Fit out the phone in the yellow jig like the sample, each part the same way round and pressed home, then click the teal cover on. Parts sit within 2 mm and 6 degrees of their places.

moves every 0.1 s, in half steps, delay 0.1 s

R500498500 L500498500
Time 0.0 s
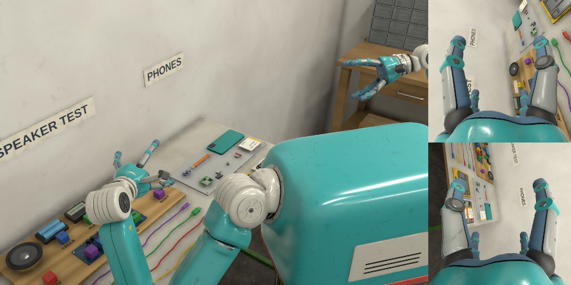C534 R601642534405530493484470594126t500427623i572500623m500572623r428500623e694677512 L457660457517530594588538472126t500573623i573500623m500427623r427500623e471708383

R501492498 L500492500
R501480498e504478498 L501480498e499488509
R500462497e506460495 L500464497e501474513
R501450498e505448496 L500450497e498460513
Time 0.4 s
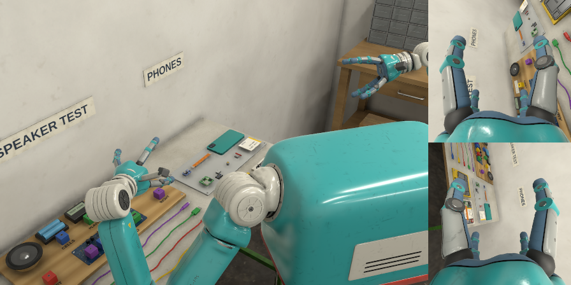C534 R601639534405530493484470594126t500427623i572500623m500572623r428500623e694676512 L457657457517530594588538472126t500573623i573500623m500427623r427500623e471707384

R501444498e503444500 L501444498e490454510
R500448500e503448500 L500448500e493456507
R500454500e501454498 L500456500e499460504
R500456500e502456497 L500454500e499460504
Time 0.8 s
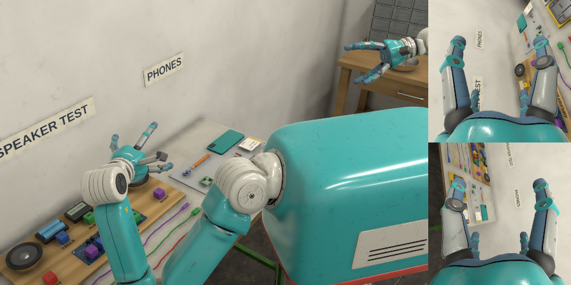C534 R601628534405530493484470594126t500427623i572500623m500572623r428500623e695664512 L457646457517530594588538472126t500573623i573500623m500427623r427500623e469697386

R500456500e502456497 L501456498e500462507
R500464500e502462494 L500464500e507468507
R500480500e503476492 L500480500e513480507
hold
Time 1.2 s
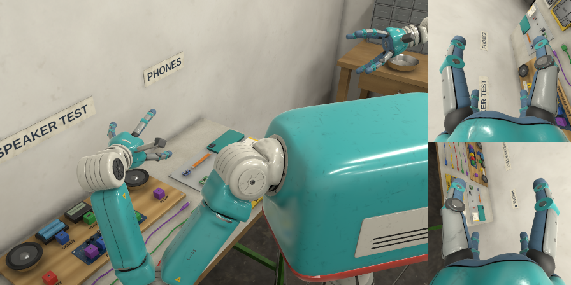C534 R601620534405530493484470594126t500427623i572500623m500572623r428500623e695654511 L457638457517530594588538472126t500573623i573500623m500427623r427500623e469689387

hold
hold
hold
hold
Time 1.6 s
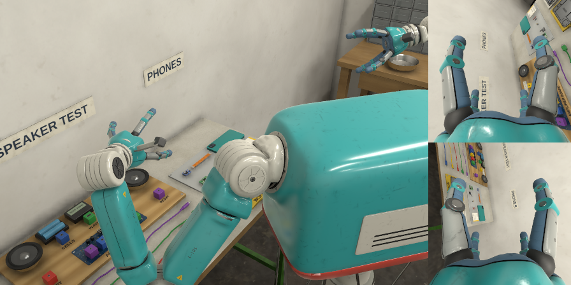C534 R601620534405530493484470594126t500427623i572500623m500572623r428500623e696653511 L457638457517530594588538472126t500573623i573500623m500427623r427500623e470688388

B500500503
B501500511
B503500523
R500498497 B505500535
R498498499 L500498497 B506501546
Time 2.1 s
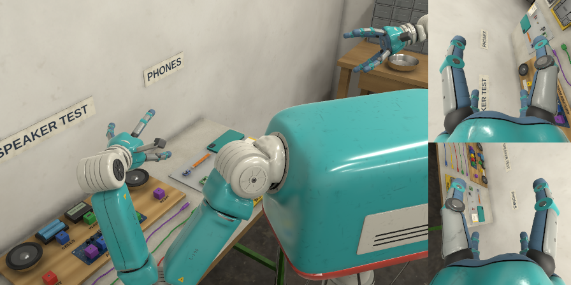C534 R598620535405530490481470594126t500427623i572500623m500572623r428500623e694653514 L456638454514530594589538474126t500573623i573500623m500427623r427500623e471688386

B506502555
R497498500 B507503562
B509504568
L497498500 B510505572
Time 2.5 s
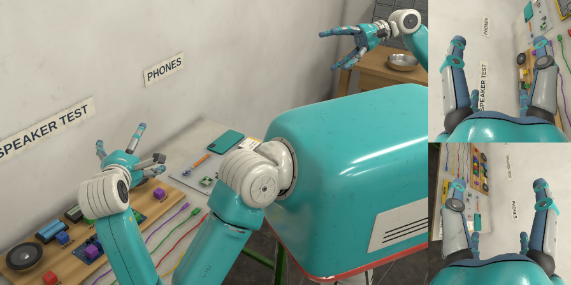C534 R582620539408530476467470590126t500427623i572500623m500572623r428500623e679653533 L454638437500530595592538488126t500573623i573500623m500427623r427500623e479688372

B510506575
B510507574
B510510568
B509511565
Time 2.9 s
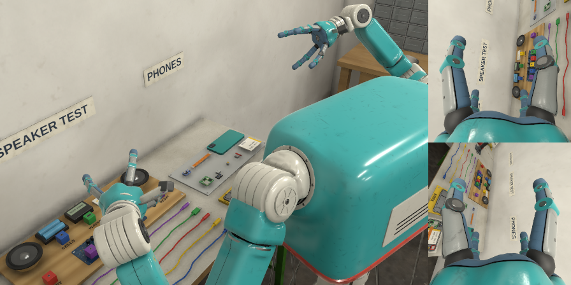C534 R555620540416529454447470579126t500427623i572500623m500572623r428500623e650653558 L455638411477530593592539510126t500573623i573500623m500427623r427500623e496688353

B508512565
B507514559
B506516552
B504517546
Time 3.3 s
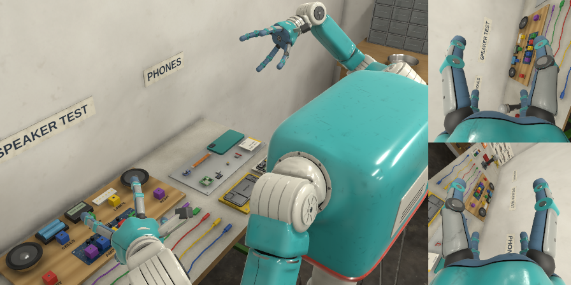C534 R530620537428530437431470566126t500427623i572500623m500572623r428500623e620653575 L461638389457530585587538530126t500573623i573500623m500427623r427500623e513688342

L500498500 B503518538
B502520532
B502521525
B501521517
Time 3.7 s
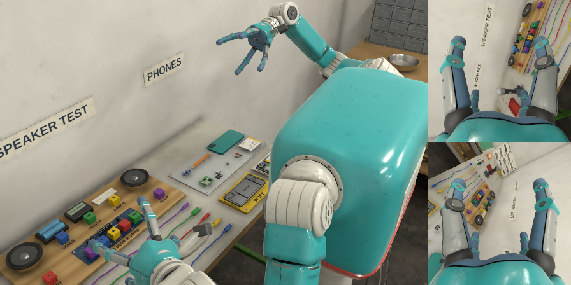C534 R515620532437530428422470555126t500427623i572500623m500572623r428500623e598653583 L467638376446530579582538542126t500573623i573500623m500427623r427500623e526688336

L500498502
R506496499
hold
hold
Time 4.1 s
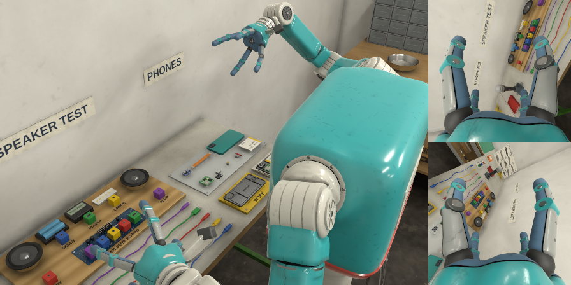C534 R515620531438530427422470555126t500427623i572500623m500572623r428500623e598653583 L468638375445530578582538543126t500573623i573500623m500427623r427500623e527688336

hold
hold
hold
hold
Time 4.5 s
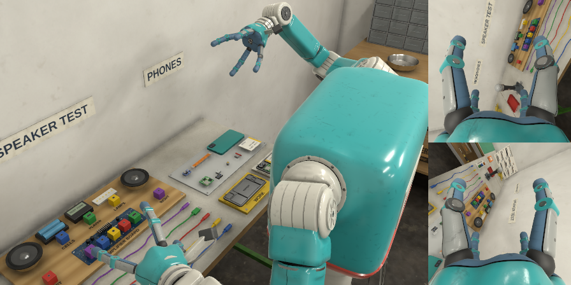C534 R514620531439530427421470554126t500427623i572500623m500572623r428500623e597653583 L469638374444530578581538543126t500573623i573500623m500427623r427500623e528688336

hold
B500500500 E497501
E482506
E455514
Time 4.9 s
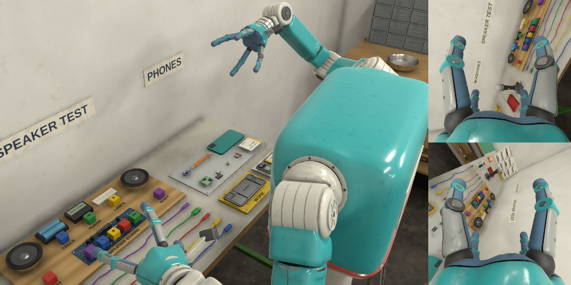C534 R514620531439530427421470554126t500427623i572500623m500572623r428500623e597653583 L469638374444530577581538544126t500573623i573500623m500427623r427500623e529688335

R502498500 L500498500 E421525
R500500502 L497498505 E390535
R502498501 L499498502 E367542
E355546
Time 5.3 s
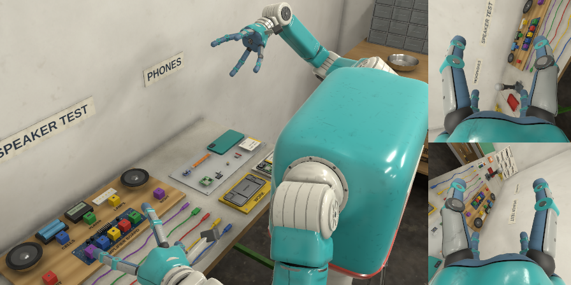C534 R514620531439530426421470553126t500427623i572500623m500572623r428500623e597653583 L469638374444530577581538544126t500573623i573500623m500427623r427500623e529688335

E356546
E368542
E392535
E425524
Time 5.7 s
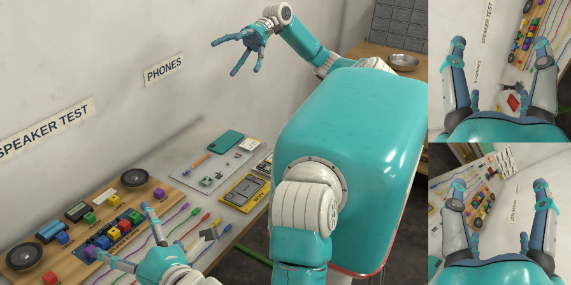C534 R514620531439530427421470554126t500427623i572500623m500572623r428500623e597653583 L468638374444530577581538544126t500573623i573500623m500427623r427500623e528688336

L503496497
hold
R498498499
L502498499
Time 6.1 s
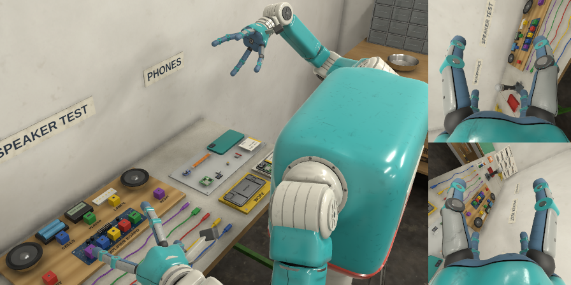C534 R514620531439530427421470554126t500427623i572500623m500572623r428500623e597653583 L469638374444530578581538544126t500573623i573500623m500427623r427500623e528688335

hold
hold
hold
Ri501500499r499500499
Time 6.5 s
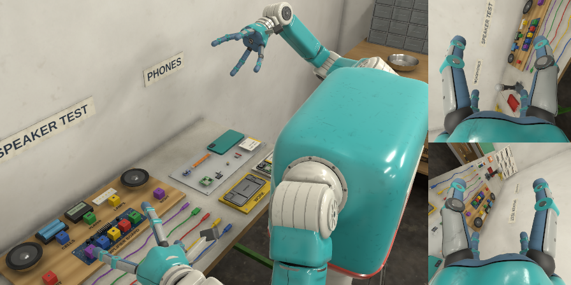C534 R514620531439530427421470554126t500427623i572500623m500572623r428500623e597653583 L469638374444530578581538543126t500573623i573500623m500427623r427500623e528688335

Ri507500497r493500497
Ri512500494r488500494
Ri519500489r481500489
hold
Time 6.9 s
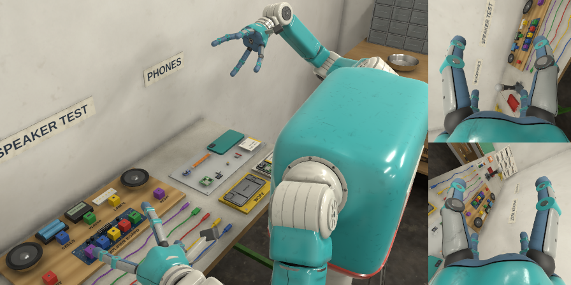C534 R514620531439530427421470554126t500427623i578500621m500572623r422500621e597653583 L469638374444530578581538543126t500573623i573500623m500427623r427500623e528688335

Ri511500492r489500492
Ri507500494r493500494
Ri505500496r495500496
hold
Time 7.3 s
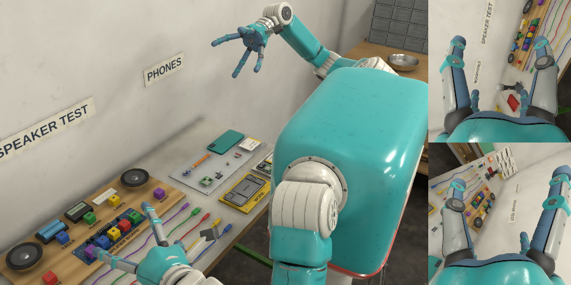C534 R514620531439530427421470554126t500427623i593500611m500572623r407500611e597653583 L469638374444530578581538543126t500573623i573500623m500427623r427500623e528688335

R501498498t500507500m500493500
R498502499502500501500t500512500m500488500
R496508499506498502500t500512500m500489500
R492514500510496503500t500509499m500490499
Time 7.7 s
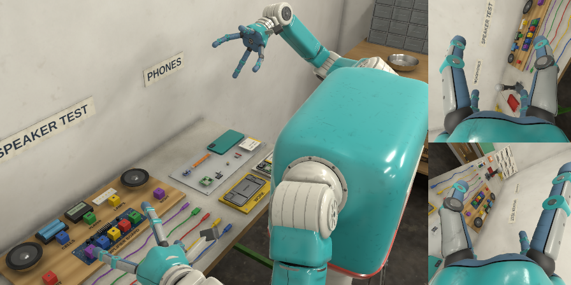C534 R514620531439530427421470554119t500434624i597500608m500566624r403500608e597653583 L469638374444530578581538543126t500573623i573500623m500427623r427500623e528688335

R487520501513496506500t500507500m500490500
R485526502519496507500t500505500m500489500
R483532501521494506500t500505500m500488500
R481538501525492507500t500506500m500489499
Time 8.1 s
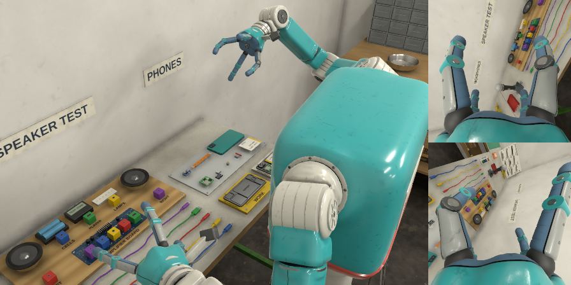C534 R511626531440536429421460547094t500445623i596500608m500552623r404500608e595654582 L469638374444530578581538543126t500573623i573500623m500427623r427500623e528688335

R481544501527490508500t500507500m500489496
R481548501529488508500t500508500m500488492
R479554500533484509500t500508500m500486489
R479558500535482510500t500508497m500488491
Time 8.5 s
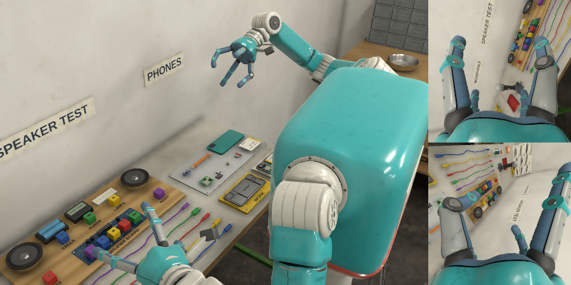C534 R507635531443545431420449533074t500452623i596500608m500539620r404500608e592655581 L469638374444530578581538543126t500573623i573500623m500427623r427500623e528688335

R481562501537480508500t500508495m500489495
R483566501539478509500t500510492m500490498
R484566504539476509500t500512490m500488499
R486570504540474507500t500511493m500495500
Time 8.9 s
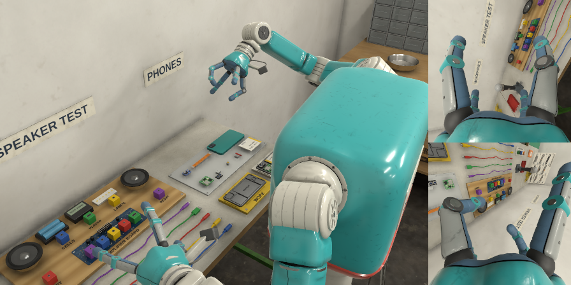C534 R503651532450561438422438502046t500465617i596500608m500524611r404500608e588657580 L469638374444530578581538543126t500573623i573500623m500427623r427500623e528688335

R490572506540470507500t500508496m500495500
R495570505540468505500t500506499m500497500
R496572507540464505500t500505499
R498570508541464503500t500505500
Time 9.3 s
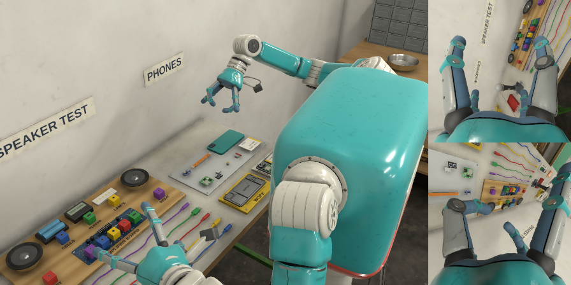C534 R501666533459574446428438470031t500474612i596500608m500518611r404500608e586657579 L469638374444530578581538543126t500573623i573500623m500427623r427500623e528688335

R502568509539462503500t500506500
R505566512537460500500t500505500
R507562512535460500500t500500499m500499500
R509558513534460499500t500503498i499500501m500494497r501500501
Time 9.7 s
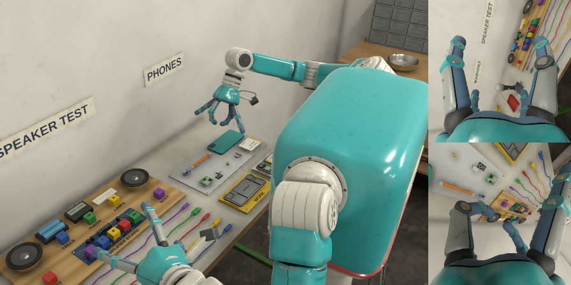C534 R502681535471586459443450435022t500481611i596500608m500517611r404500608e582657578 L469638374444530578581538543126t500573623i573500623m500427623r427500623e528688335

R510556515534458497500t500502500i499500500m500500501r501500500
R512550516532460497500t500504498m500495497
R512546516528460495500t500501501i501500499m500503501r499500499
R514540516525462492500i502500498r498500498
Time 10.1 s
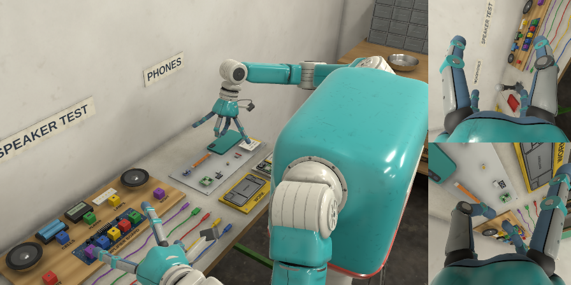C534 R504694538482595474467469411018t500483610i594500610m500514610r406500610e580656577 L469638374444530578581538543126t500573623i573500623m500427623r427500623e528688335

R514536516523464492500i502500498r498500498
R512532516523468494500i503500497r497500497
R512530516521470493500
R513526514517472492500i503500497r497500497
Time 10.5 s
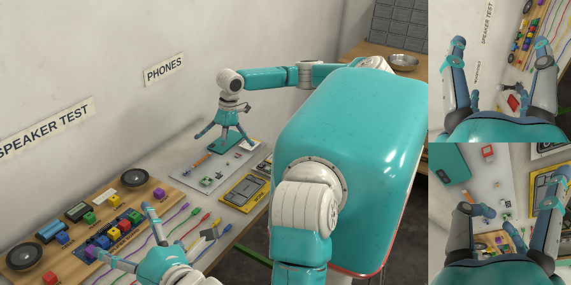C534 R507703542493599488491487401020t500483611i593500611m500516611r407500611e577656577 L469638374444530578581538543126t500573623i573500623m500427623r427500623e528688335

R511524513512476493500
R507522510510482494500i503500497r497500497
R506522508509486496500
R505520505507490498500
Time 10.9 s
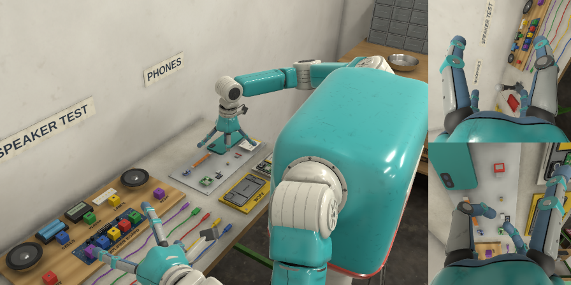C534 R509709545499600497509497400020t500483611i593500612m500517611r407500612e576655576 L469638374444530578581538543126t500573623i573500623m500427623r427500623e528688335

R503516503
hold
R502500501
hold
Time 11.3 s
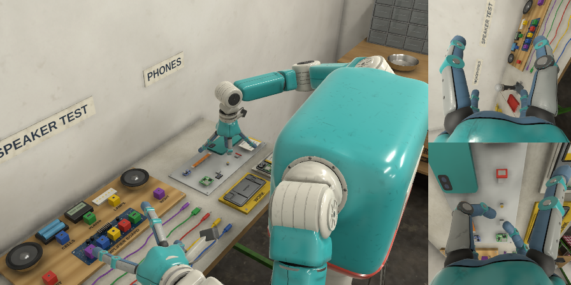C534 R510712546500600500514500401020t500483611i593500612m500517611r407500612e576656576 L469638374444530578581538543126t500573623i573500623m500427623r427500623e528688335

hold
hold
hold
R500496500
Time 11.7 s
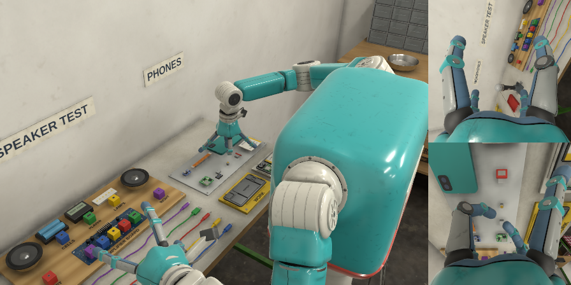C534 R510713546500600500513500401020t500483611i593500612m500517611r407500612e576656576 L469638374444530578581538543126t500573623i573500623m500427623r427500623e528688335

hold
hold
R501496498
hold
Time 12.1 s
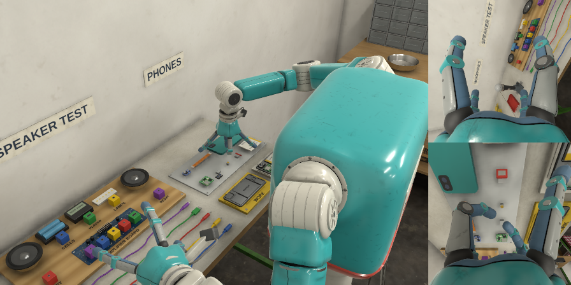C534 R510712546500600500513500401020t500483611i593500612m500517611r407500612e576656576 L469638374444530578581538543126t500573623i573500623m500427623r427500623e528688335

R501498498
R501514496500498500500
R502530492
R503532488
